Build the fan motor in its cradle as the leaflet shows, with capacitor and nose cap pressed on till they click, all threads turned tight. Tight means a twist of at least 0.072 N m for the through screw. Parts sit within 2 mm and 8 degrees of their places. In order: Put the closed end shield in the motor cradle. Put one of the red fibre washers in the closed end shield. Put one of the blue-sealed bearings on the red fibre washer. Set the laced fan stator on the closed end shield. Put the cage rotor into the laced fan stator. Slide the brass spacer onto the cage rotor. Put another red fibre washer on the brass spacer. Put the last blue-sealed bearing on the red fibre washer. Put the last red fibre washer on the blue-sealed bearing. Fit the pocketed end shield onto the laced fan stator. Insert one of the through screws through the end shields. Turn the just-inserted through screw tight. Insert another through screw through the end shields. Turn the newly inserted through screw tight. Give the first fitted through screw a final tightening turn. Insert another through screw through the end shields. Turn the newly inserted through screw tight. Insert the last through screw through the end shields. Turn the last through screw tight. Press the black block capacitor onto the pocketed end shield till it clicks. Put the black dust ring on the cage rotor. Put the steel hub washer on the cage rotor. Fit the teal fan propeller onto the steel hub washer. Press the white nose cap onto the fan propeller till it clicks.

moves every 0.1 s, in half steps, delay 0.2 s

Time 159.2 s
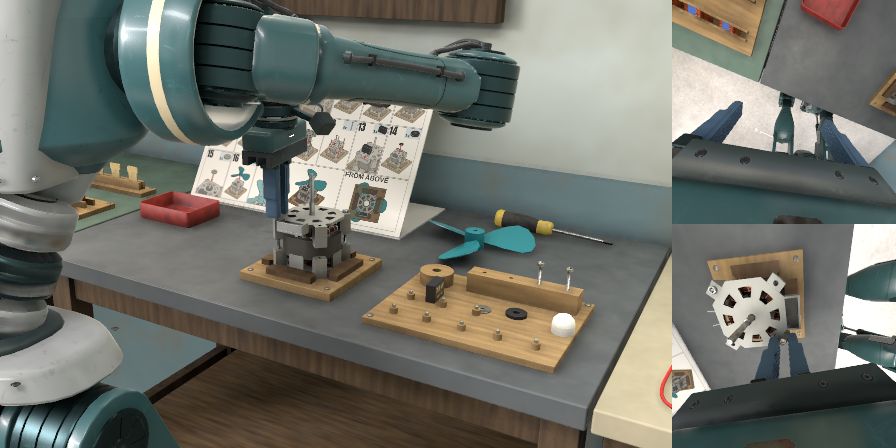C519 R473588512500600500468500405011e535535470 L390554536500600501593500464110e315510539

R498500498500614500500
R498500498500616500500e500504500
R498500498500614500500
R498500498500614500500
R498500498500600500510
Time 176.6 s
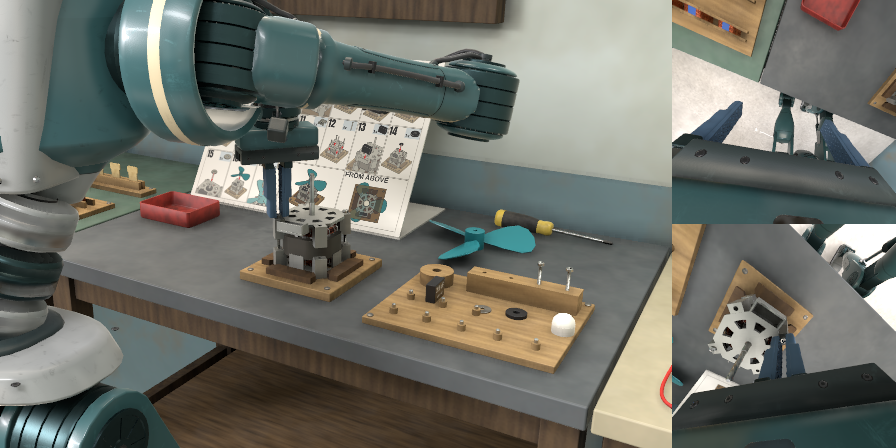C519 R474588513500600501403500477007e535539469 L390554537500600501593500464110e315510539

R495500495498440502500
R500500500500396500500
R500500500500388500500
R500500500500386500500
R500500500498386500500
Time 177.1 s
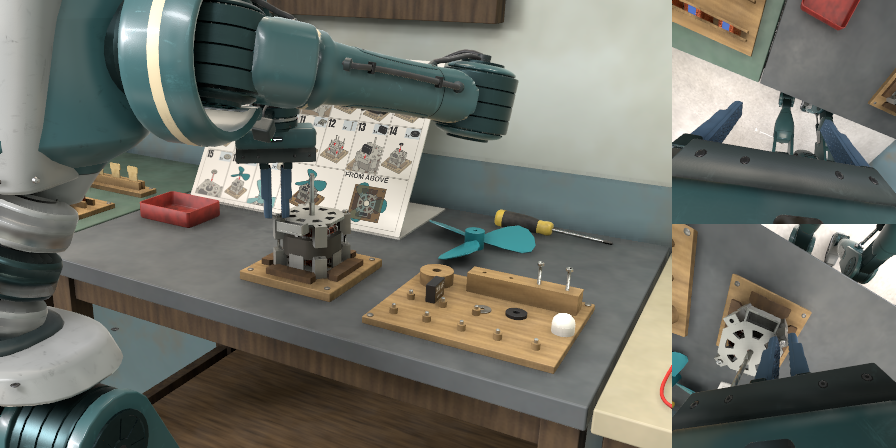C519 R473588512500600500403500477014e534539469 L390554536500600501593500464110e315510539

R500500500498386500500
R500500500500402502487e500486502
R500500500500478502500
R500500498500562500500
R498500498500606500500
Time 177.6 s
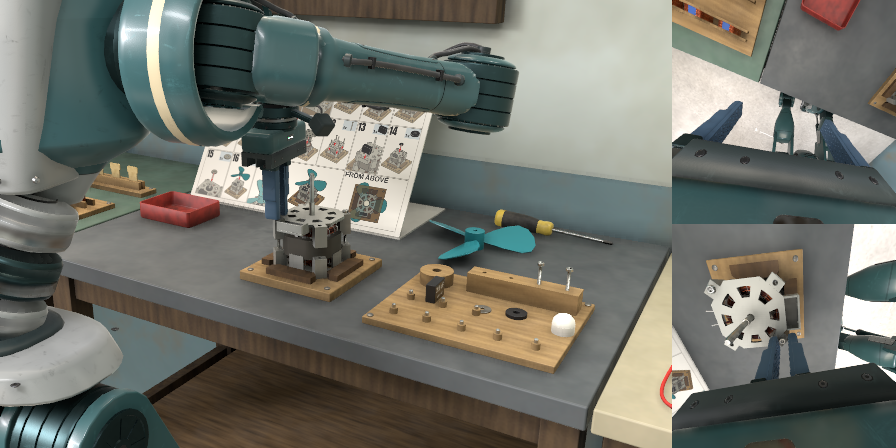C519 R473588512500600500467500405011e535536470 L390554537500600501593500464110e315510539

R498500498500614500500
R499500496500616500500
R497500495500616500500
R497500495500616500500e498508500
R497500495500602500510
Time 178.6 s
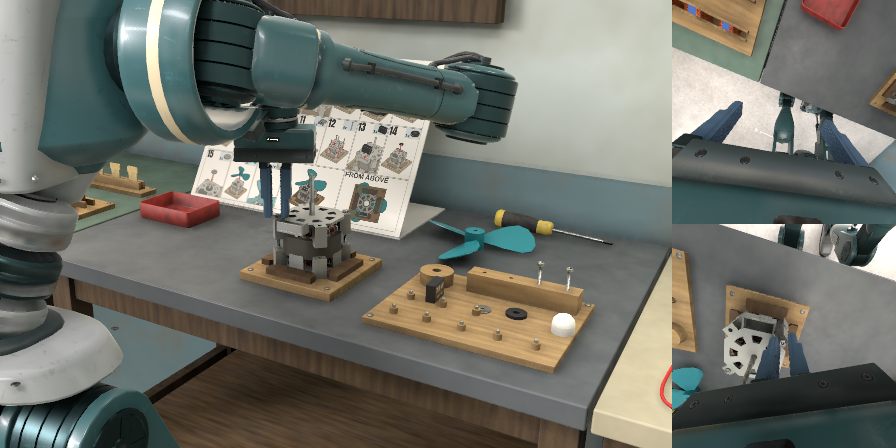C519 R473588512500600500400500496013e534539469 L390554536500600501593500464110e315510539

R500500502498386500500e501482506
R500500502500386500500
R500500500500402502487
R500500498500478502500
R500500498500562500500
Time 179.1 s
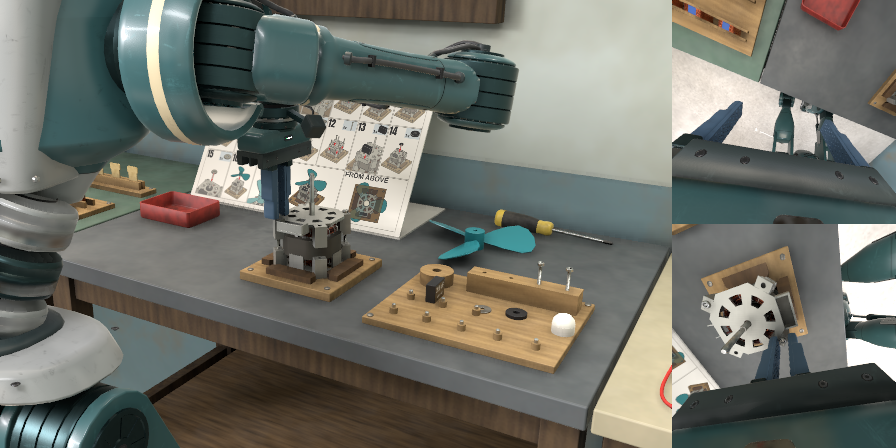C519 R473588512500600500452500412013e535536470 L390554536500600501593500464110e315510539

R498500498500606500500
R498500498500616500500
R499500496500616500500
R497500495500616500500
R497500495500616500500e498504502
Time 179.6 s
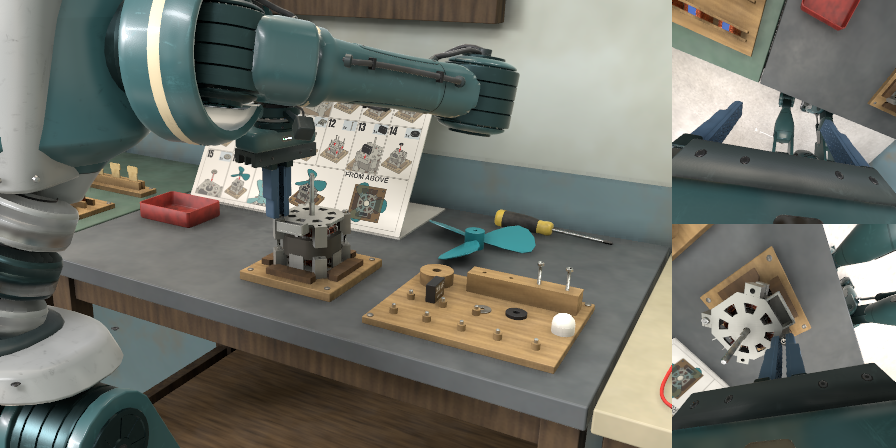C519 R474588513500600500420500439007e535538469 L390554537500600501593500464110e315510539

R497500495500608500500
R497500495498570502500
R495500495498528502500
hold
hold
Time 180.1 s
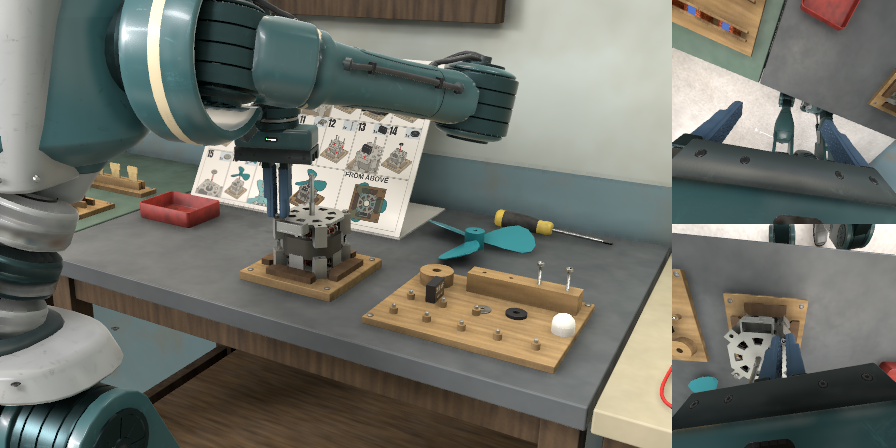C519 R474588513500600501403500526007e534539469 L390554537500600501593500464110e315510539

R500500500500500500500
hold
hold
hold
R496500497498456502510
R495500495498410502506
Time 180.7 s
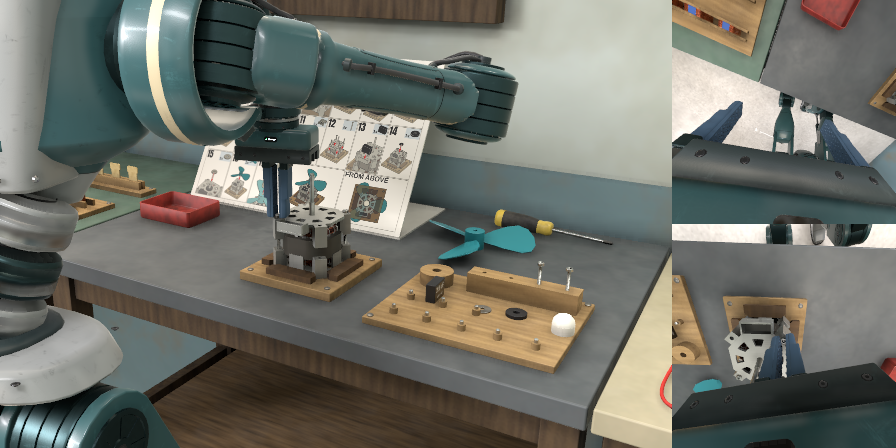C519 R474588513500600500404500527007e534539469 L390554536500600501593500464110e315510539

R495500495498388500500
R500500500500386500500
R500500500500386502500
R500500500500386500500
R500500500500386500500
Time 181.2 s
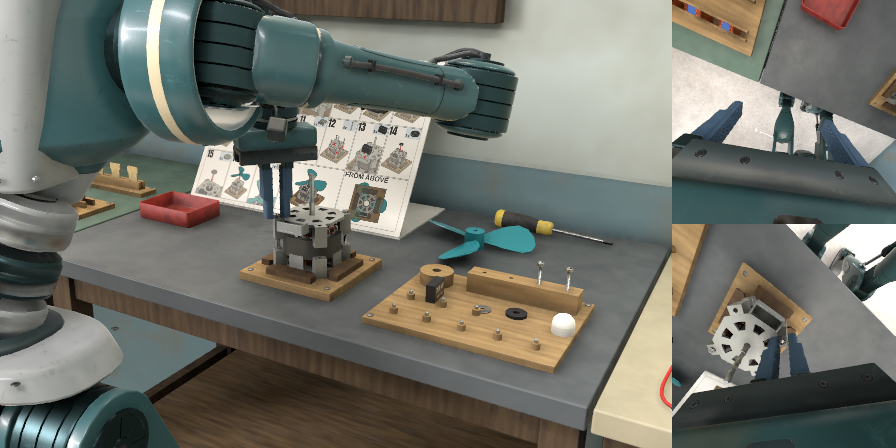C519 R473588512500600500410500456013e534538469 L390554536500600501593500464110e315510539

R500500500500400500487
R500500500500480500500e502492500
R498500498498562500500
R498500498500606500500
R499500496500614500500
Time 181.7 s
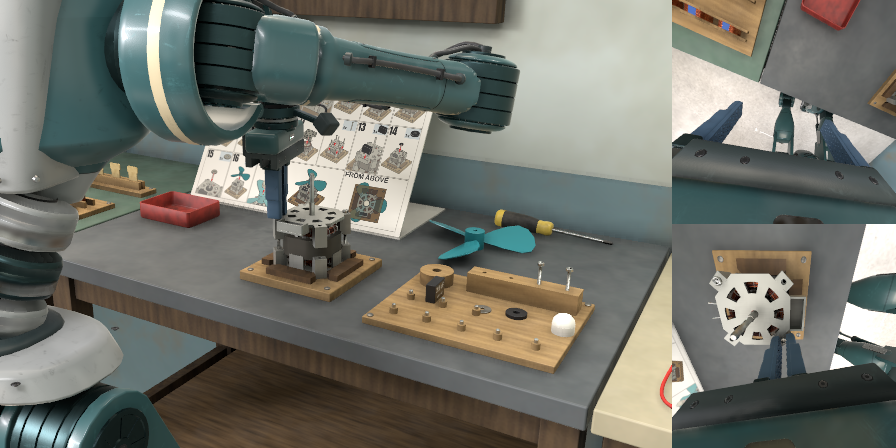C519 R473588513500600501466501406008e535536469 L390554537500600501593500464110e315510539

R499500496500616502500
R497500495500616502500
R497500495500616500500e498504502
R497500495500602500510
R495500495498524500505
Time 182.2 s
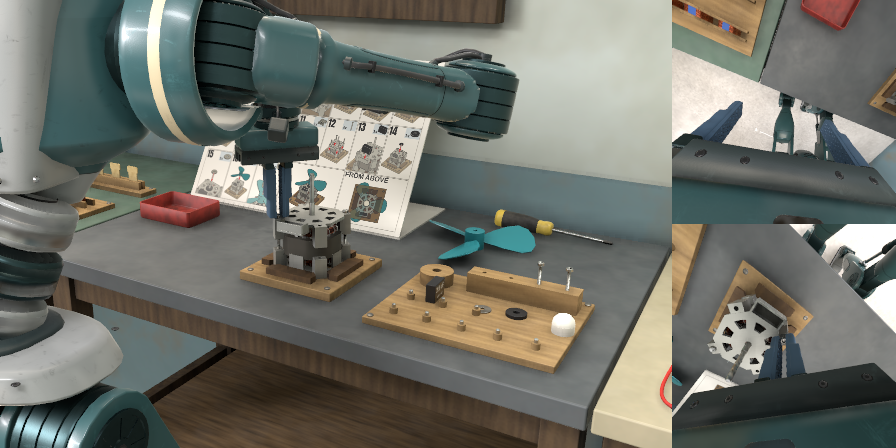C519 R474588513500600501403500477008e535539469 L390554537500600501593500464110e315510539

R495500495498440502500
R500500500498396502500
R500500502500386502500
R498500502500386500500
R498500500500386500500
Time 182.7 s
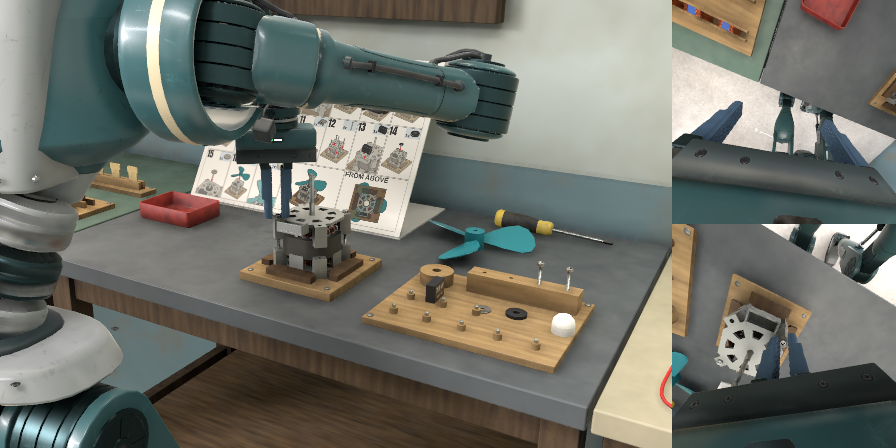C519 R473588512500600500403500476013e535538469 L390554536500600501593500464110e315510539

R500500500500386500500
R500500500500402500487
R500500500500480500500
R498500498498562502500e500500500
R498500498500604500500
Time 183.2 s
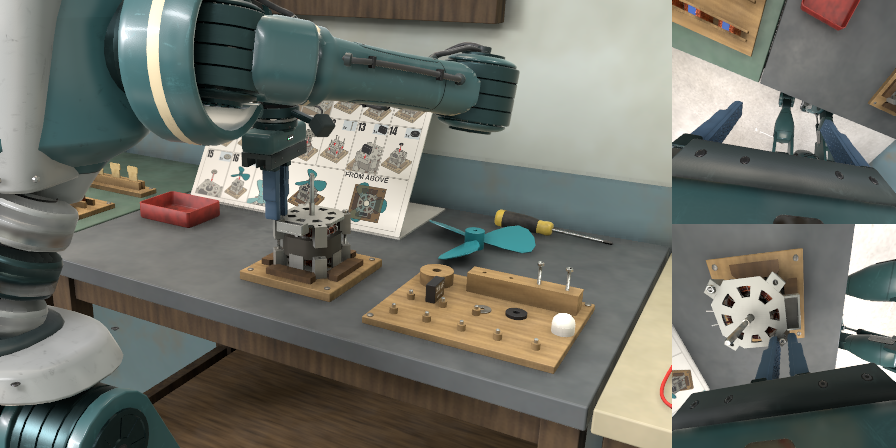C519 R473588512500600501467501406010e535537469 L390554536500600501593500464110e315510539

R499500496500614500500
R499500496500616500500
R497500495500616502500
R497500495500616500500e498506502
R497500495500600500510
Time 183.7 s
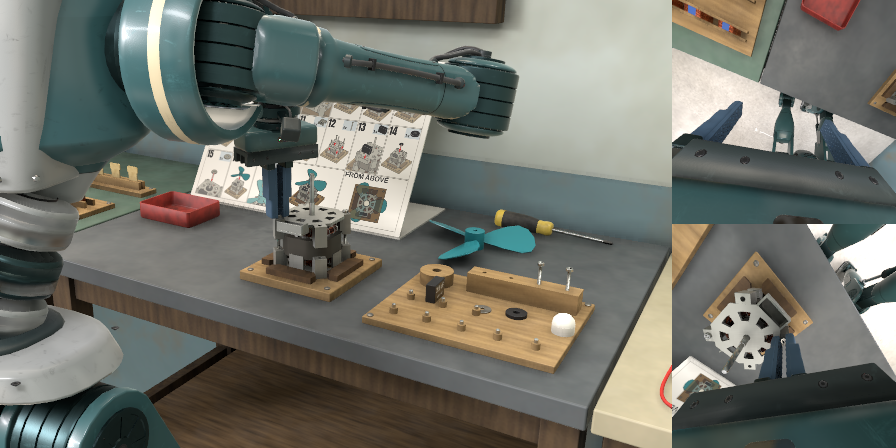C519 R474588513500600501410501457007e535538469 L390554537500600500593500464110e315510539

R495500495498524502506
R498500498498446502500
R502500500498428500500
R500500500500446500500
R500500500500460500500
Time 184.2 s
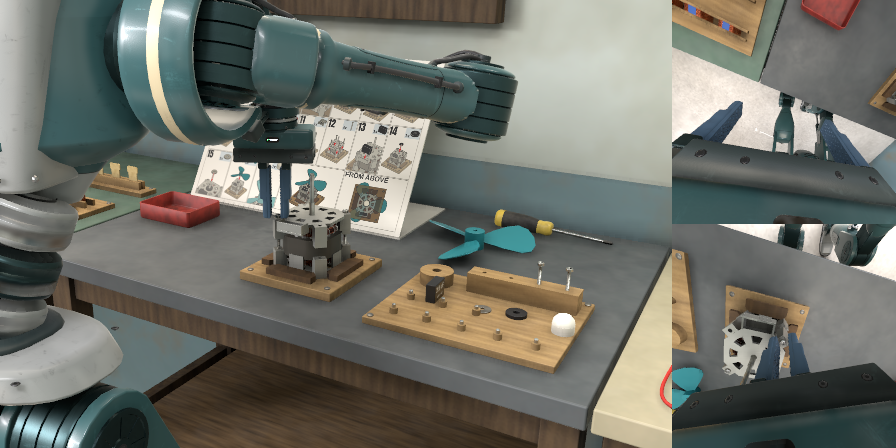C519 R473588512500600500400500497013e534539469 L390554536500600501593500464110e315510539

R500500500500462500500
R500500500500462500500
R500500500500458500500
R500500500500432502500
R500500500500404502500
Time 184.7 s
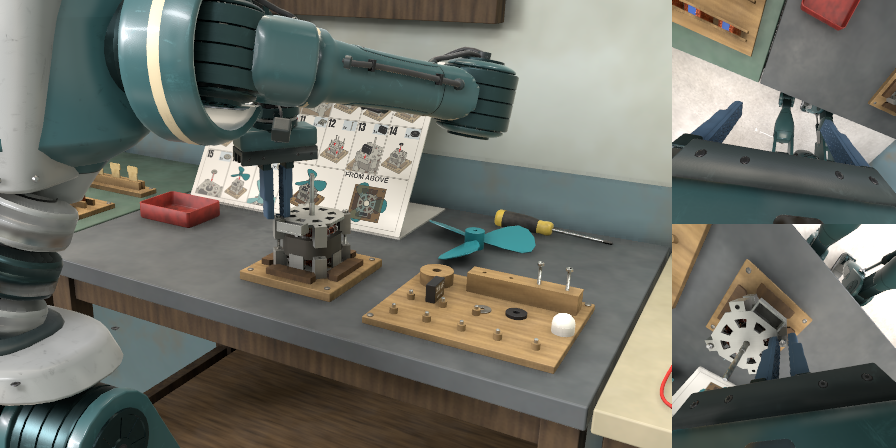C519 R473588512500600500410500457013e535538469 L390554536500600501593500464110e315510539

R500500502500390500500
R500500500500402500487
R500500500500478500500e500492502
R500500500500562500500
R498500498498606500500
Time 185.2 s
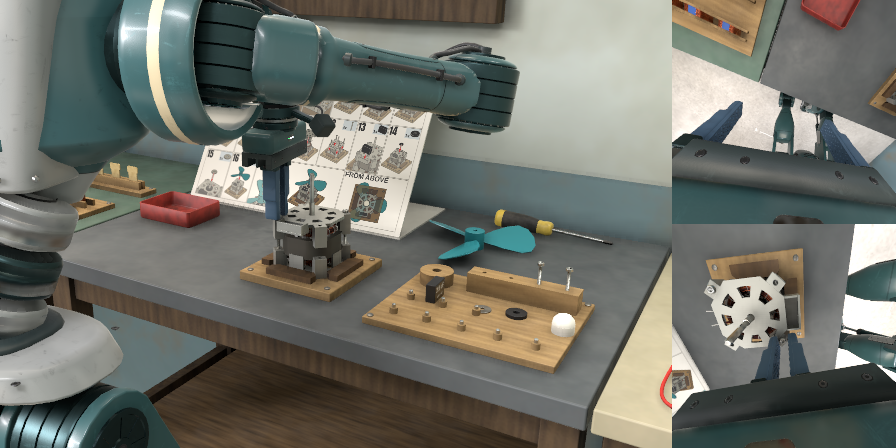C519 R473588512500600500467500405013e535537469 L390554536500600501593500464110e315510539

R499500496500616500500
R499500496500618500500
R497500495500612500500
R497500495500586500500e500504500
R497500495500558502500
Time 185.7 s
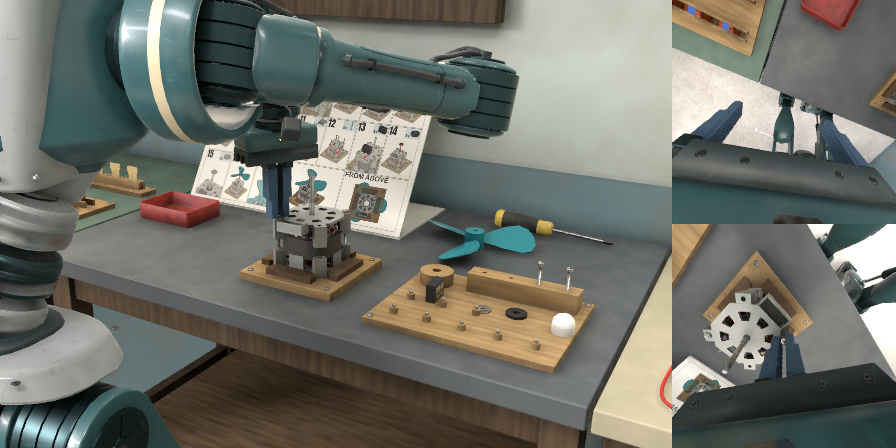C519 R474588513500600501410500457007e535538469 L390554537500600500593500464110e315509539

R500500500500490500500
hold
hold
hold
hold
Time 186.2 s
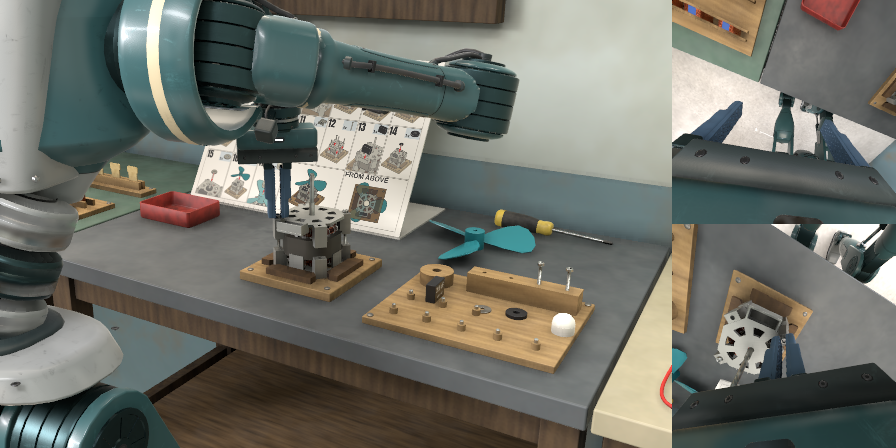C519 R474588513500600501401501484007e535539469 L390554536500600501593500464110e315510539

R500500500500458500510
R498498500498416500506
R498498498498398500500
R500498500500402500500
R500500500500438500500
R500500500500476500500
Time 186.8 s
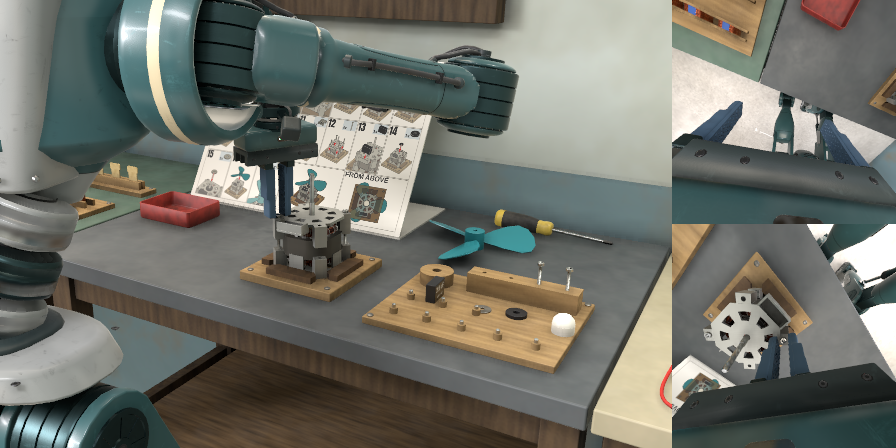C519 R473588513500600500420501440013e535538469 L390554536500600501593500464110e315510539

hold
R500500500500500500487
hold
hold
hold
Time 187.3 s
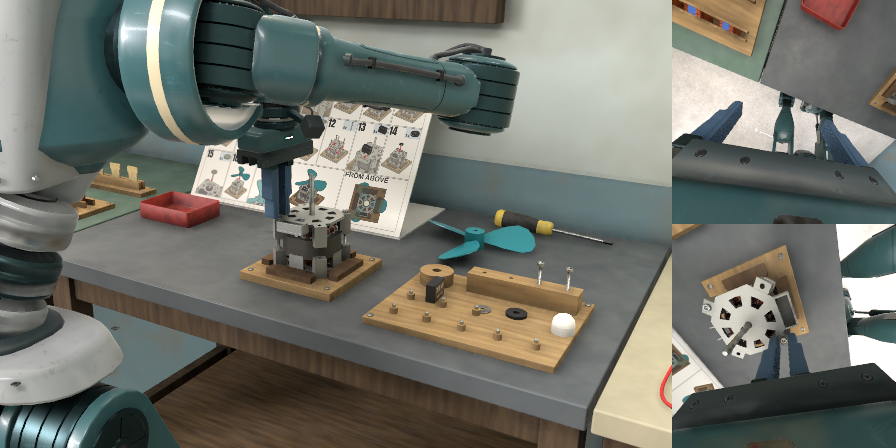C519 R473588513500600501440501420009e535537469 L390554536500600501593500464110e315510539

R500500500500508500500
R500500500500546500500
R500500500500588500500
R500500500502610500500
R500500500502608500500
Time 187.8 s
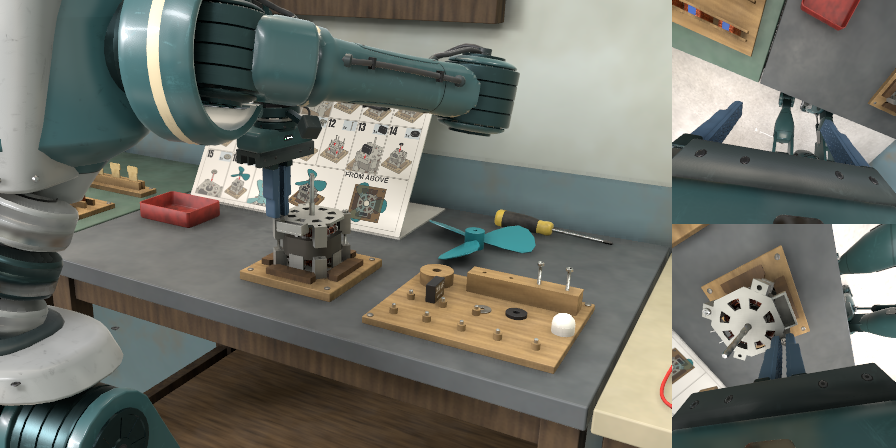C519 R474588513500600501430501428007e535537469 L390554536500600501593500464110e315510539

R498500500502570500500
hold
hold
hold
R498500502500520502500
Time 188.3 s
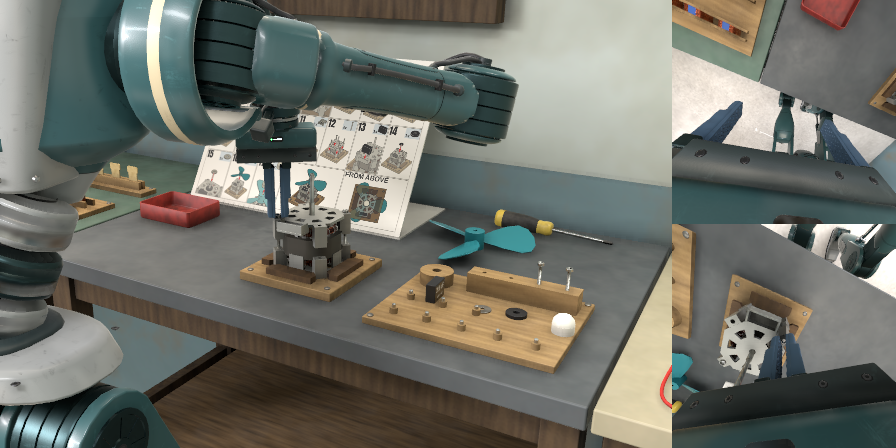C519 R474588512501600501400501491007e534540469 L390554536500600501593500464110e315510539

R498500502500538502500
R500500502500530500500
hold
hold
R498500502502520500500
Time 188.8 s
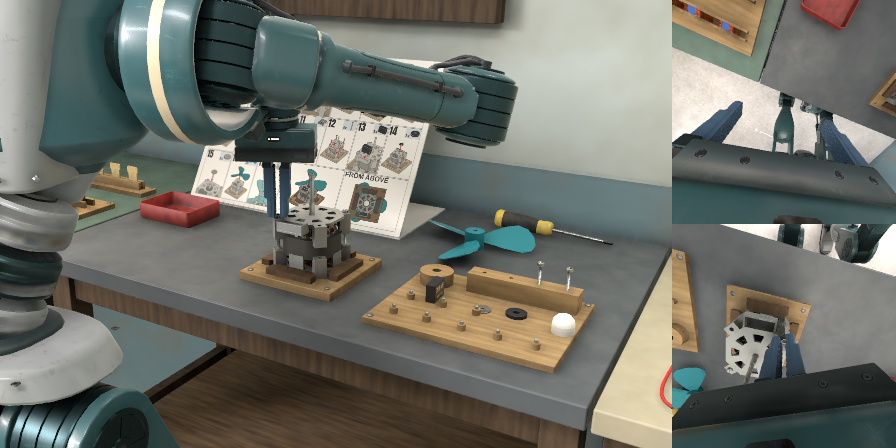C519 R474588512500600500400500509007e534540469 L390554536500600501593500464110e315510539

R498500502502536500500e500494502
R498500502500528500500
hold
R498500500500502502500
hold
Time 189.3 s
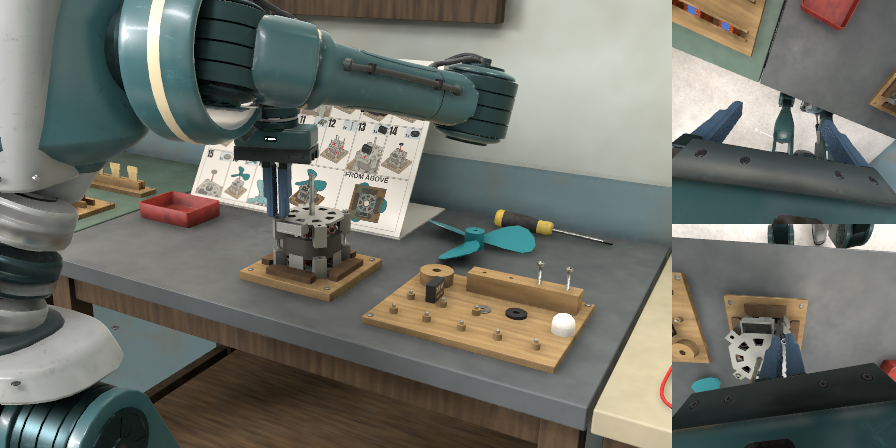C519 R474588513501600501403501526007e534540469 L390554536500600501593500464110e315509539

hold
R498500500500454500510
R498500500500408500506
R500500500500388500500
R500500500498388500500
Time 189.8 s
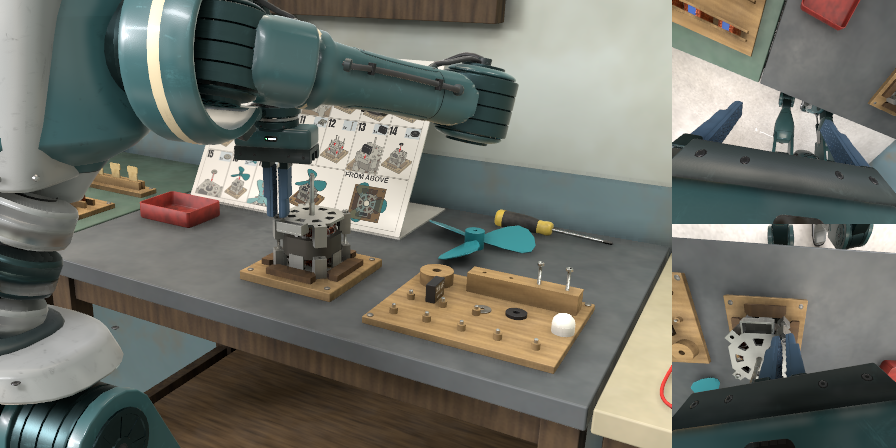C519 R474588513500600501401500516011e534540469 L390554536500600501593500464110e315509539

R500500500498386498500
R500500500500386498500
R500500500500386500500
R500500500498404500487
R500500500498480500500
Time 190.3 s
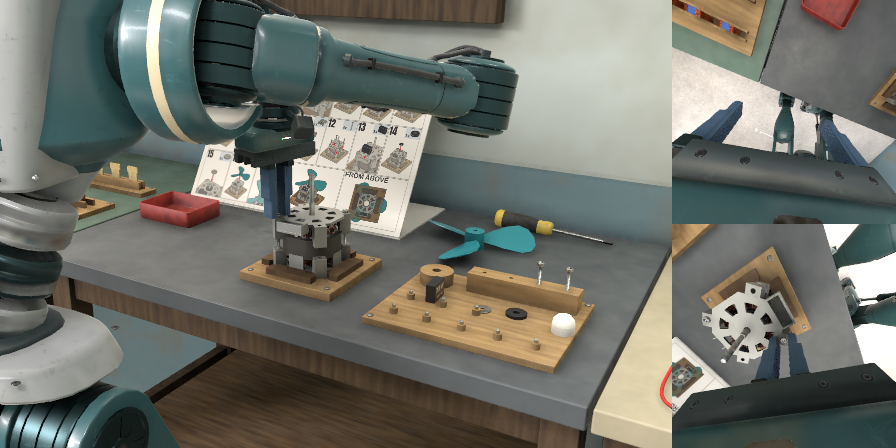C519 R473588513501600501435501424013e535537469 L390554536500600501593500464110e315509539

R500500500500562500500
R500500500502604500500e500504498
R500500500500500500500
hold
hold
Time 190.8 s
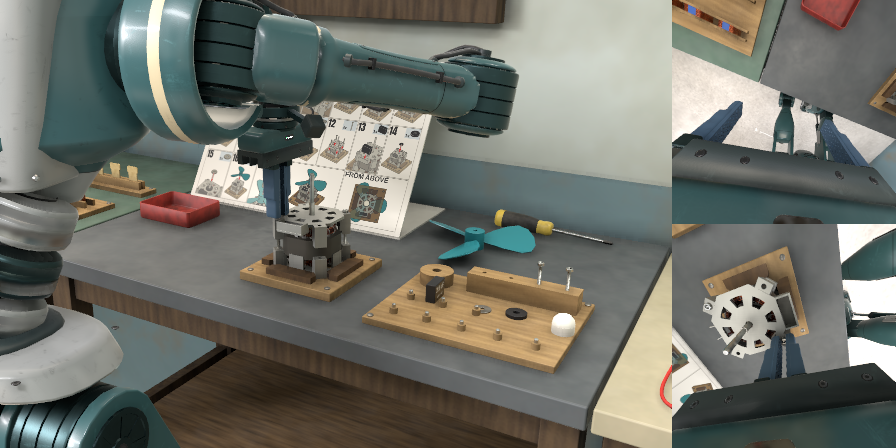C519 R474588513501600501434501425008e535537469 L390554536500600501593500464110e315509539

hold
hold
R500500500500508500500
R500500500500546500500
R500500500502588500500
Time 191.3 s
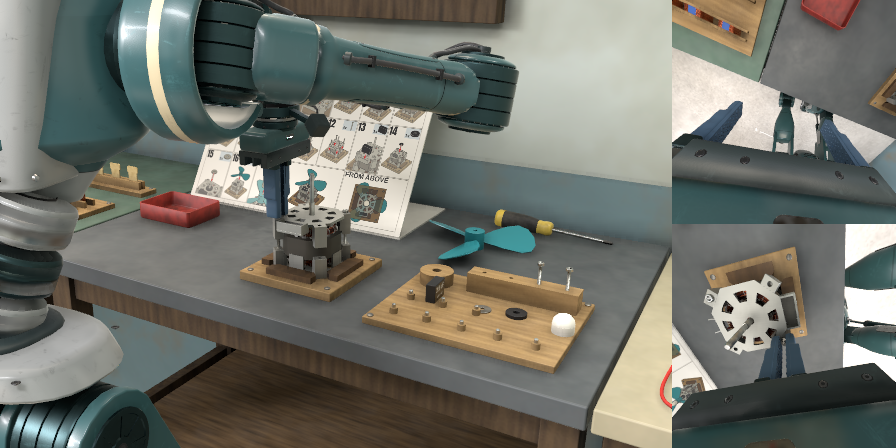C519 R473588513501600500450501414007e535537470 L390554536500600501593500464110e315509539

R500500500502610500500
R500500500502608500500
R500500500500568500500
R498500500500526500500
hold
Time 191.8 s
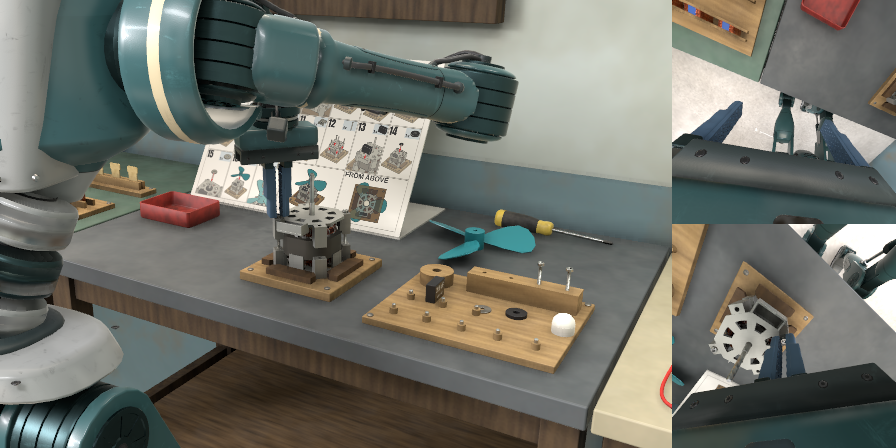C519 R474588513501600501403501474007e534539469 L390554536500600501593500464110e315509539

hold
R498500500500520500500
R498500500500538500500
R498500500500530500500
hold
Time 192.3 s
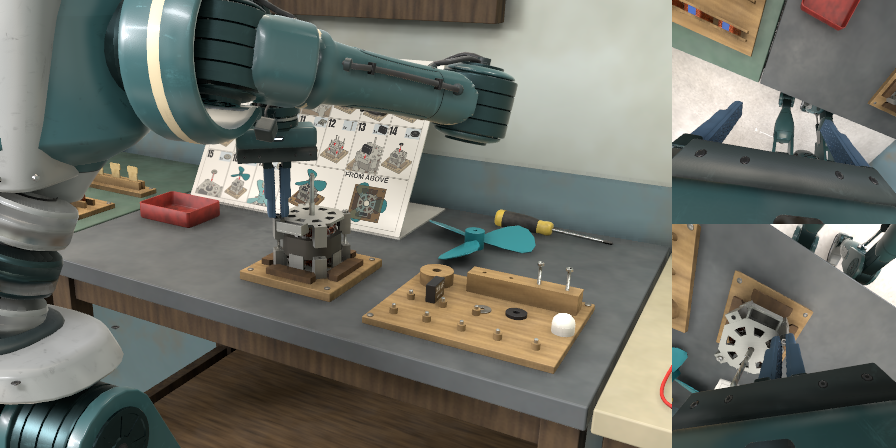C519 R474588512501600500401501488007e534540469 L390554536500600501593500464110e315509539

hold
R498500502502500502510
R498500502502500502509
R500500500500500500500
hold
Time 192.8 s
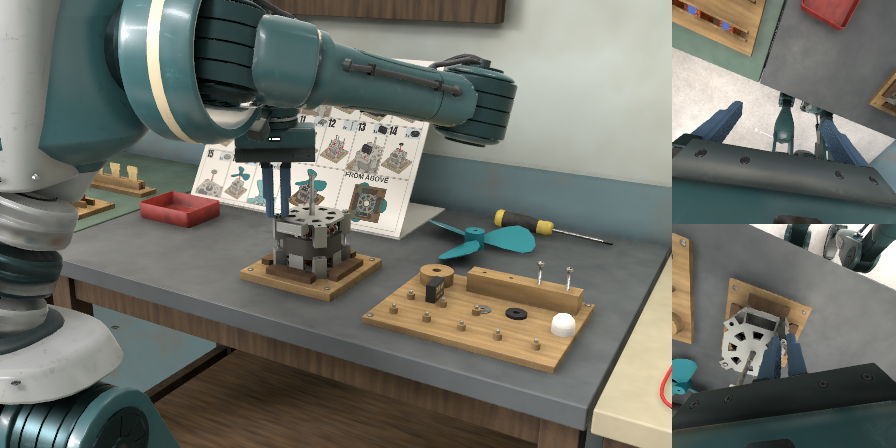C519 R473588513501600501400501497014e534540469 L390554536500600501593500464110e315509539

R500498500
R500486500
R502470500500496500500
R504444501500484500500
R508422502500468500500
R515414505498442500500e510450502
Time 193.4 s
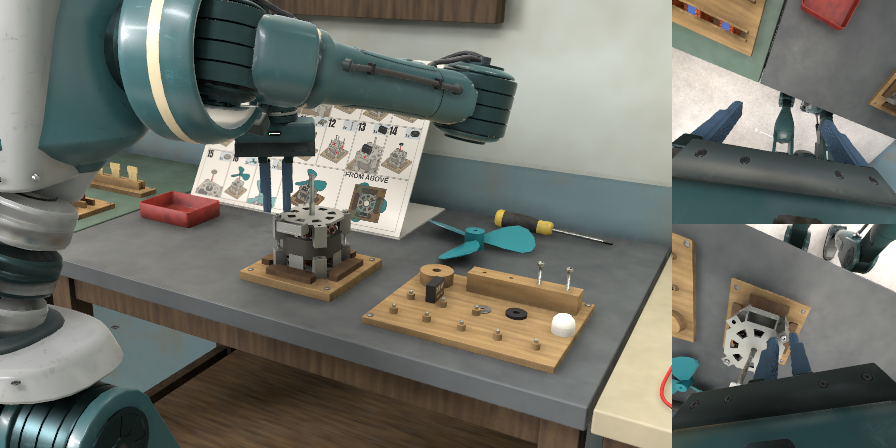C519 R474585513501600500400501496016e534539469 L390554536500600501593500464110e315509539

R523420507498418500500e509438498
R525438507498404500500e513450488
R525456505498402500500e509460486 Le502502500
R525468505498402500500e509468486
R527476506498402500500e508480483
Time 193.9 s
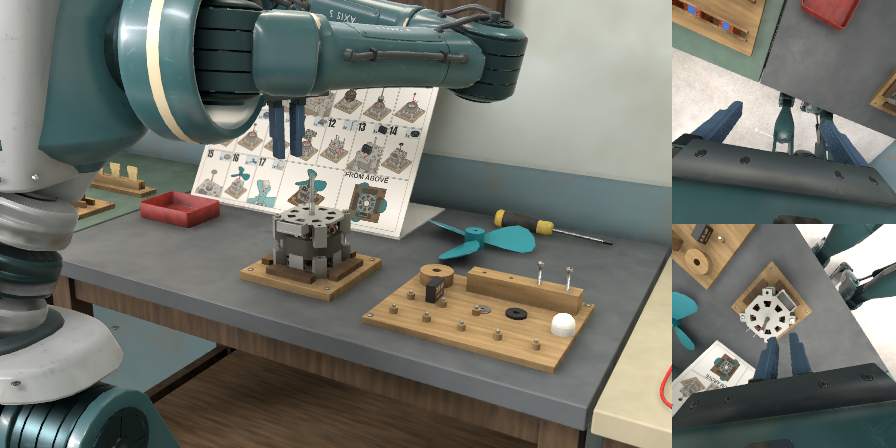C519 R478565514501600501419501442016e536526469 L390554536500600501593500464110e315510539

R527484508498400500500e504494489
R527490508498400500500e504500489
R525498507498402500500e507502487
R525502505500402500500
R525508505500402500500
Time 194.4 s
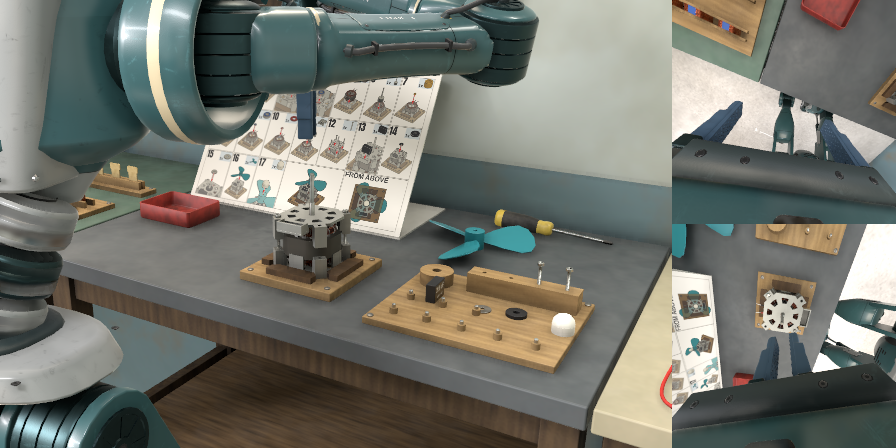C519 R485559516501600500495500400016e538522466 L390554536500600501593500464110e315510539

R527514506498402500500
R525522507498400500500
R525530507498400500500
R525544505498400500500
R527558506500404500500
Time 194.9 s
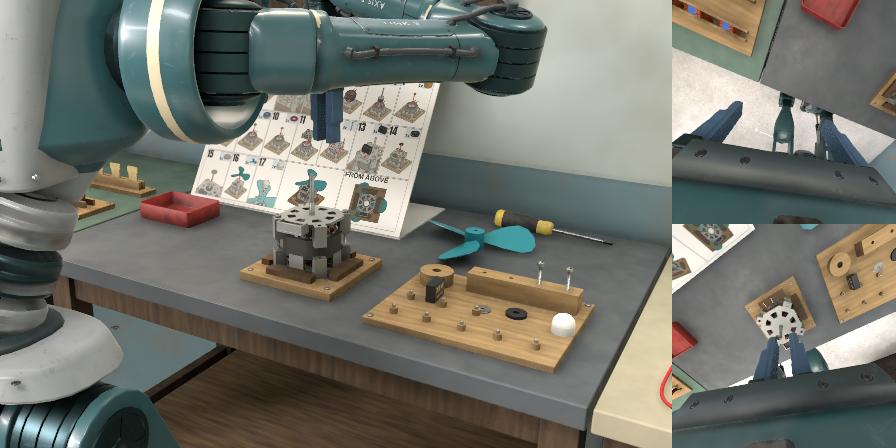C519 R492562517501600500575500434016e539524462 L390554536500600501593500464110e315510539

R522574504500418500500
R518584504500438500500
R510574502500462498500
R504554501500484498500
R500534500500496500500
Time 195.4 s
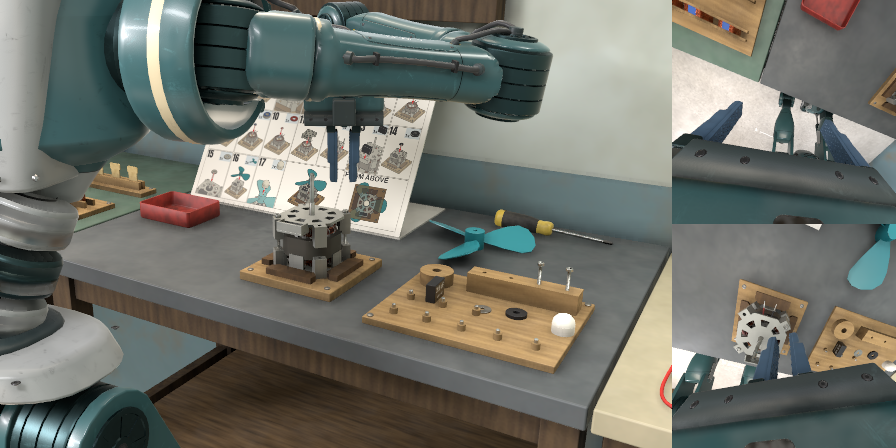C519 R498579519500600500600500505016e540531458 L390554536500600501593500464110e315510539

R500522500
R500512500
hold
hold
hold
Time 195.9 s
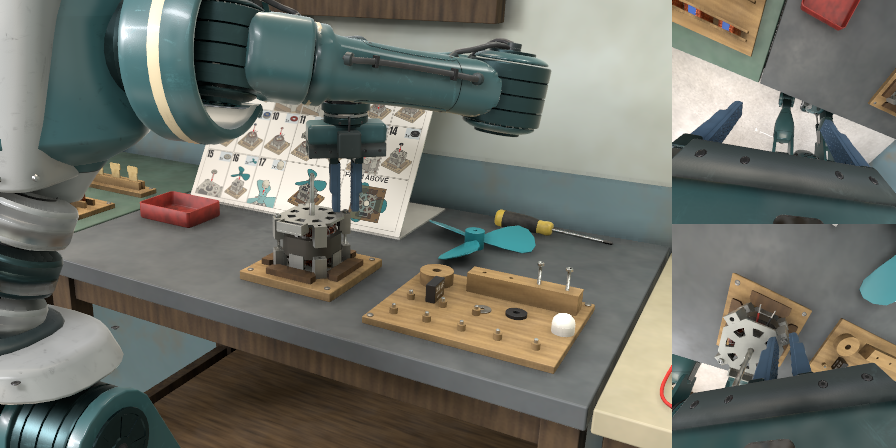C519 R498588519501600500599499513016e540535457 L390554536500600501593500464110e315510539

R500498500500546500484e502494498
R500498500502590500500
R500500500502610500500
R500500500502612500500
R500500502500612500500
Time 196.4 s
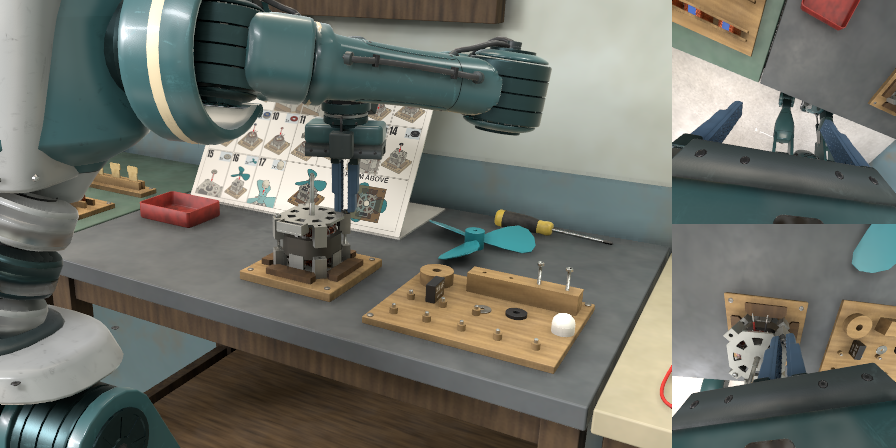C519 R498588519501600501596500472008e540534457 L390554536500600501593500464110e315510539

R500500502500612500500
R500500502502612500500
R500500502504612499500
R500500502502612498500e500502500
R500500502502612500500
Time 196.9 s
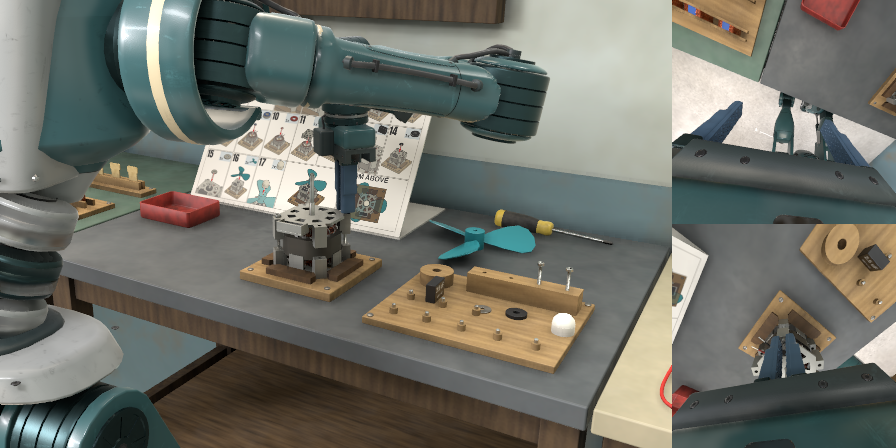C519 R498588519501600500526500403007e540536457 L390554536500600501593500464110e315510539

R500500502502612500500
R500500502504612501500
R500500502504612501500
R500500502502612500500
R500500502502612498500e500502500
